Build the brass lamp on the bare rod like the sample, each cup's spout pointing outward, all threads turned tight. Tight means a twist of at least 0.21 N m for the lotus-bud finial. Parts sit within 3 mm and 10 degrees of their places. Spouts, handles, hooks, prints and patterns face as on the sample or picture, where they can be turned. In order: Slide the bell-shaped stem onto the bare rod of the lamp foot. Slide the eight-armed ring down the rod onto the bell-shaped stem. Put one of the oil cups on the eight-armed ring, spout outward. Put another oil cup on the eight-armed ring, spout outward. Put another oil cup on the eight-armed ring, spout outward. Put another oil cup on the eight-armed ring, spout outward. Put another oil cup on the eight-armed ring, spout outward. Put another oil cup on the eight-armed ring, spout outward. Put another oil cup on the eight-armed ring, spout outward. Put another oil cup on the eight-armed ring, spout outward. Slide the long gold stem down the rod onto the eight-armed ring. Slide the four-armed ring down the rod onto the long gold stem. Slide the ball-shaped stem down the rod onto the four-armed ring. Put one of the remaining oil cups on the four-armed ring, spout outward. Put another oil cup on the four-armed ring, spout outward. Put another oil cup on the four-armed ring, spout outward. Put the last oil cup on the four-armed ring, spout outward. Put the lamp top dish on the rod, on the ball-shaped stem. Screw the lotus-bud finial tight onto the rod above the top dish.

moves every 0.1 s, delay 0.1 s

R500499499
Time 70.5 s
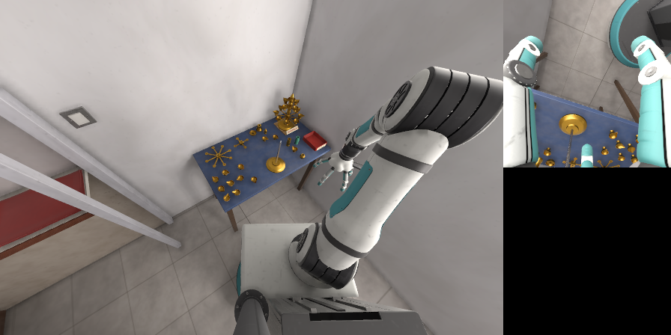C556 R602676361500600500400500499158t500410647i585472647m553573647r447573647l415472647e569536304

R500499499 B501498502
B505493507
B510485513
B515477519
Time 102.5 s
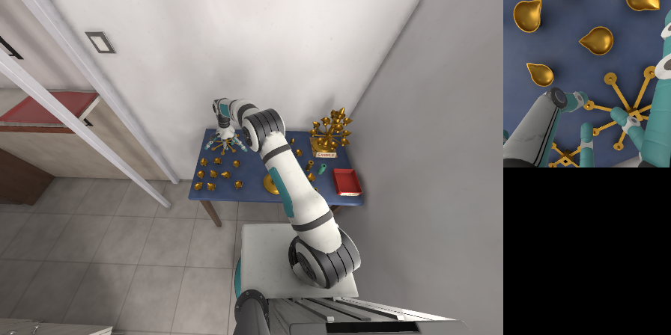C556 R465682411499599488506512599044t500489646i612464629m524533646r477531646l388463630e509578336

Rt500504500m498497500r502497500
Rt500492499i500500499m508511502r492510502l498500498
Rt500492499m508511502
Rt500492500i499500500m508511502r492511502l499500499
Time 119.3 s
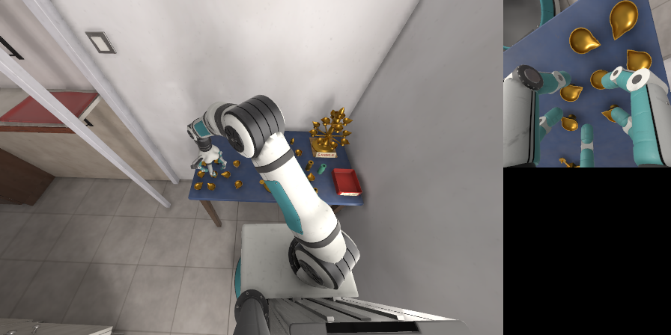C556 R448679376507600496487505599063t500458646i536488645m522531645r478531645l464488645e499560317

R471510529501494500500i506498501
R471511529501494499500r498502500
R473511528501494499500
R477511525501495500500
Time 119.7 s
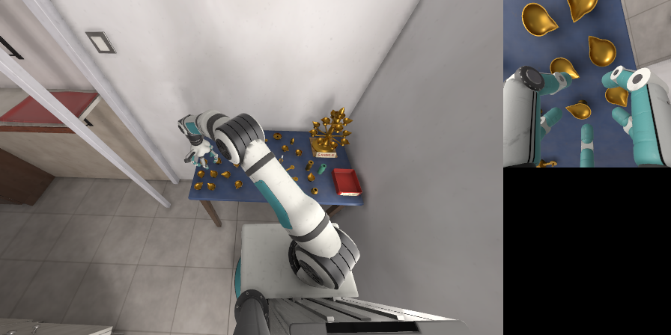C556 R435684389510599497478505597072t500456647i541487647m526535647r474535647l458487647e491580324

R485511517501496500500
R493510508
R498505503501499501500
R500500500
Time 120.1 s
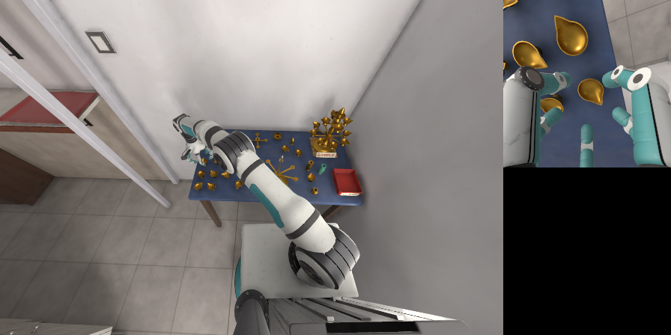C556 R429689395510599498473505596072t500456647i542487646m526535647r474535647l458487647e488591326

R501499499
R501499499500500500500
hold
hold
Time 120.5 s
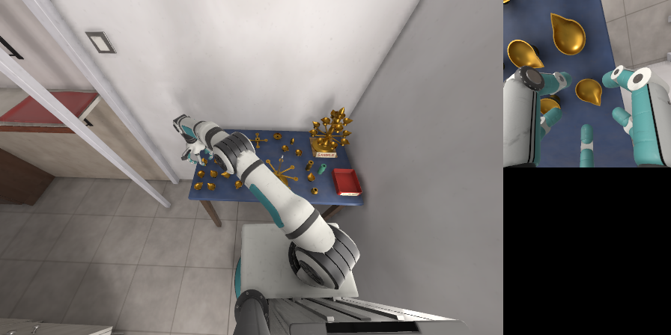C556 R429690396510599498473505596072t500456647i542487646m526535647r474535647l458487647e488592326

R501505499499501501500t500502500i499500500m499499500r501499500l502500500
R501511499497501502500t500505500i495501500m497496500r503496500l505501500
R501515499497501502500t500505500
R501515498497501502500t500505500i496502500m497496500r503496500l505502500
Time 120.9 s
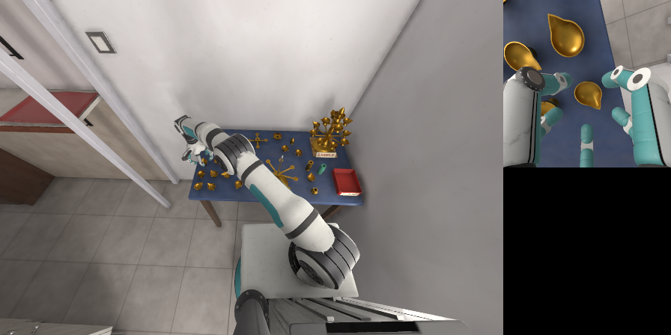C556 R429693396508600495474507596066t500459647i539487646m525533647r476533647l461487647e488596328

R501514497t500505500i496502500m497496500r503496500l505502500
R502510498t500505500i496502500m497496500r503496500l505502500
R501504499t500505500i495501500m497496500r503496500l505501500
R501500499t500505500i495501500m497496500r503496500l505501500
